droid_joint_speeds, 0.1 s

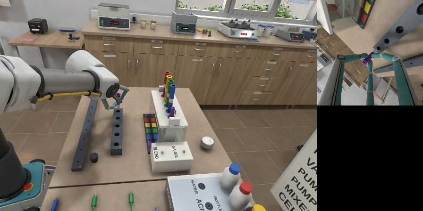R joints 58 61 -88 100 -92 26 34, 540 -119 101, 39 55 -73, -92 20 -34, 15, tips 0 -15 199, 10 6 198, -12 7 199. Torso joints 471. Base. Camera 409 -776 526, 37 75 -55, 92 -38 10

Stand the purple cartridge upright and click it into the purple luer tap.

[-0.03, -0.01, 0.00, -0.03, 0.02, -0.03, -0.05, 1.00, 0.000, 0.000, 0.000, 0.000, 0.000, 0.000, 0.000, 0.000, 0.000, 0.000, 0.000, 0.000, 0.00]
